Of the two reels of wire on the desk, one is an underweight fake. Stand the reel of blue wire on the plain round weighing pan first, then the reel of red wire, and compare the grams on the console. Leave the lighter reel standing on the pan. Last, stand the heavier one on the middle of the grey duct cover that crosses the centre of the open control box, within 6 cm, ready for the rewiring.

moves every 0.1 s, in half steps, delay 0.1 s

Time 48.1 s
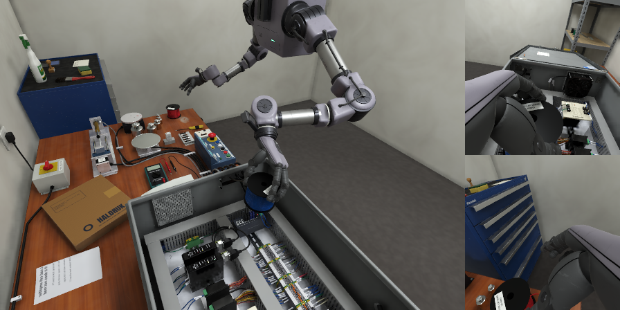C536 R425664650438570466452500588096t515488623i526605624m505606625r484606622l460602603e541608669 L517618377453573450427501569069t516488624i525405626m505403625r485404622l463409608e599589443

Li500519501r500510501
Li500519501r500510501
Li500519501r500509501
Li500519501r500509501
Li500519501m499517499r500509501
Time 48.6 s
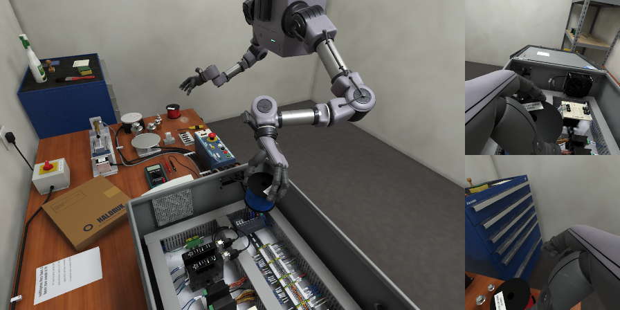C536 R425664650438570466452500588096t515488623i526605624m505606625r484606622l460602603e541608669 L517618377453573450427500569068t515488624i525405626m505403625r485403622l463409608e599589443

Li500519501m499517499r500509501
Li500519501m499517499r500509501
Li500519501r500509501
Lt503465493i500519501r500509501
Li500519501r500509501
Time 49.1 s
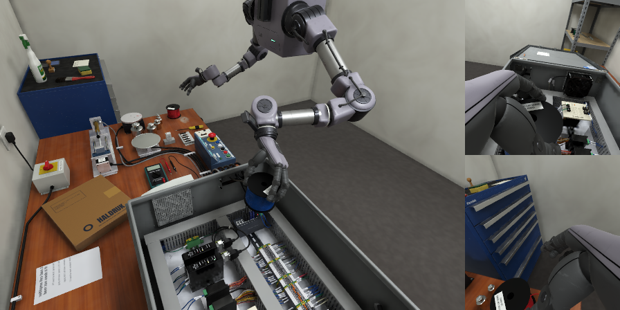C536 R425664650438570466452500588096t515488623i526605624m505606625r484606622l460602603e541608669 L517618377453573450427500569068t515488624i525405626m505403625r485403622l463409608e599589443

Li500519501m499517498r500509501
R498502498 Li500519501m499517498r499509501
R491510494 Li500519501m499517499r499509501
R482522489 Li501519501m499517499r499509501
R469540480 Li501518501m499517499r499509501
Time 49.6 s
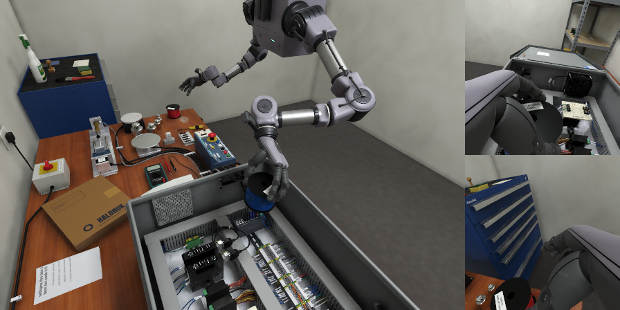C536 R424665650438570466452500588096t515488623i526605624m505606625r484606622l460602603e540609668 L517618377453573450427500569068t515488624i525405626m505403625r485403622l463409608e599589443

R462550477500502500500 Li501518501m499517499r499509501
R464546475 Li501518501m499517499r499509501
R473536481 Li501518501m499517498r499509501
R485520491 Li501518501m499517498r499509501
R494508497 Li501518501m499517499r499509501
